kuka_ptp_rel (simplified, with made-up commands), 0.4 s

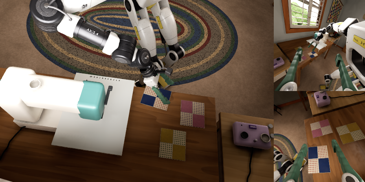R joints 55 87 -54 131 -31 -15 -101, 454 -364 126, 46 39 -80, 63 -78 -2, 92. L joints 84 45 -28 118 -65 35 -104, 458 92 453, -19 -95 -26, -98 17 9, 124. Torso joints 436. Camera 749 -804 985, -38 33 -86, 60 80 4

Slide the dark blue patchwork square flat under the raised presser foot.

R: PTP_REL {A1 -4.88, A2 -6.19, A3 -3.45, A4 -4.89, A5 3.49, A6 -2.37, A7 -11.33}
